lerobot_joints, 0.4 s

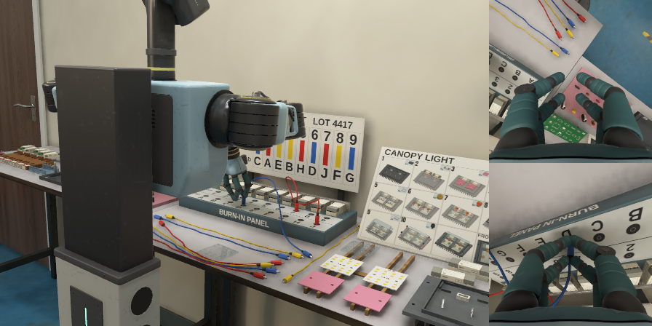R joints 86 -10 -102 63 77 -81 6, 489 94 85, 21 -12 -97, 34 94 -4, 0, tips 19 -5 130, 19 5 132, -19 7 131, -19 -9 132. L joints 87 83 -76 115 105 -105 -21, 363 350 234, -17 -12 -98, -57 82 0, 16, tips 19 16 131, 19 -16 131, -19 -16 131, -19 16 131. Torso joints 702. Base. Camera -658 -723 504, 80 56 -22, 58 -82 3
{"right_j1.pos": 85.5, "right_j2.pos": -10.4, "right_j3.pos": -102.5, "right_j4.pos": 63.4, "right_j5.pos": 77.4, "right_j6.pos": -81.2, "right_j7.pos": 6.4, "right_grip.pos": 0, "right_thumb_x.pos": 18.6, "right_thumb_y.pos": -4.6, "right_thumb_z.pos": 130.4, "right_index_x.pos": 18.6, "right_index_y.pos": 4.7, "right_index_z.pos": 131.7, "right_middle_x.pos": -18.6, "right_middle_y.pos": 7.0, "right_middle_z.pos": 130.6, "right_ring_x.pos": -18.6, "right_ring_y.pos": -8.8, "right_ring_z.pos": 131.7, "left_j1.pos": 87.0, "left_j2.pos": 83.5, "left_j3.pos": -75.8, "left_j4.pos": 114.5, "left_j5.pos": 105.5, "left_j6.pos": -104.9, "left_j7.pos": -21.4, "left_grip.pos": 14, "left_thumb_x.pos": 18.6, "left_thumb_y.pos": 16.1, "left_thumb_z.pos": 131.3, "left_index_x.pos": 18.6, "left_index_y.pos": -16.0, "left_index_z.pos": 131.3, "left_middle_x.pos": -18.6, "left_middle_y.pos": -16.1, "left_middle_z.pos": 131.0, "left_ring_x.pos": -18.6, "left_ring_y.pos": 16.1, "left_ring_z.pos": 131.1, "t1.pos": 702.3, "forward.pos": 0.0, "left.pos": 0.0, "turn_left.pos": 0.0}

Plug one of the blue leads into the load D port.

{"right_j1.pos": 84.4, "right_j2.pos": -10.8, "right_j3.pos": -102.9, "right_j4.pos": 62.1, "right_j5.pos": 77.2, "right_j6.pos": -80.4, "right_j7.pos": 5.8, "right_grip.pos": 0, "right_thumb_x.pos": 18.6, "right_thumb_y.pos": 19.1, "right_thumb_z.pos": 115.3, "right_index_x.pos": 18.6, "right_index_y.pos": -31.8, "right_index_z.pos": 103.9, "right_middle_x.pos": -18.6, "right_middle_y.pos": -27.0, "right_middle_z.pos": 105.3, "right_ring_x.pos": -18.6, "right_ring_y.pos": 28.5, "right_ring_z.pos": 104.9, "left_j1.pos": 87.0, "left_j2.pos": 83.3, "left_j3.pos": -75.8, "left_j4.pos": 114.2, "left_j5.pos": 105.5, "left_j6.pos": -105.0, "left_j7.pos": -21.4, "left_grip.pos": 14, "left_thumb_x.pos": 18.5, "left_thumb_y.pos": 16.2, "left_thumb_z.pos": 131.7, "left_index_x.pos": 18.6, "left_index_y.pos": -15.7, "left_index_z.pos": 131.4, "left_middle_x.pos": -18.6, "left_middle_y.pos": -16.7, "left_middle_z.pos": 131.2, "left_ring_x.pos": -18.6, "left_ring_y.pos": 16.6, "left_ring_z.pos": 130.8, "t1.pos": 701.9, "forward.pos": 0.0, "left.pos": 0.1, "turn_left.pos": 0.0}
